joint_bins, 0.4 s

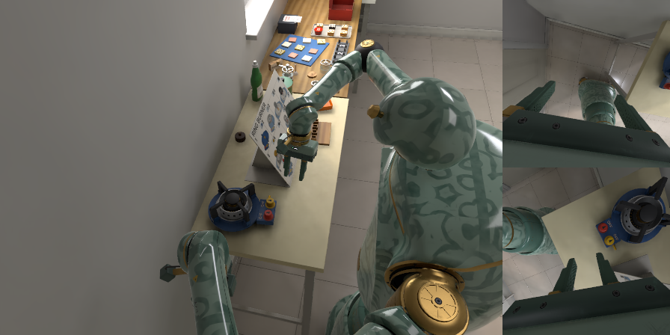R joints 91 71 -95 132 -119 82 137, 368 -240 206, 4 24 -97, 99 -17 0, 38. L joints 106 51 -94 114 130 -109 97, 449 226 287, 0 0 -100, 0 -100 0, 110. Torso joints 310. Base. Camera 233 536 1102, 22 -64 -74, -96 -25 -7

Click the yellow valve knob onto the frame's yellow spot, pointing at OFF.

done
